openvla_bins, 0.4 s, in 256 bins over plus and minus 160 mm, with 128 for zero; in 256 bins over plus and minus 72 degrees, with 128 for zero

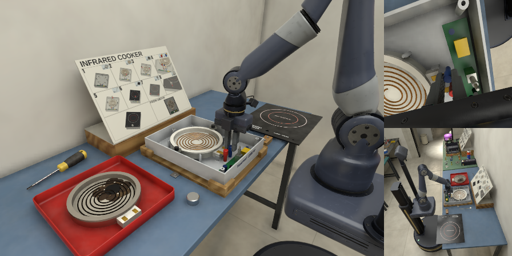R 130 60 795, 0 89 45, 78 28 -56, 15. Base. Camera 466, 0 -89 -45

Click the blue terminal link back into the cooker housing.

127 120 124 128 128 128 0 128 128 128
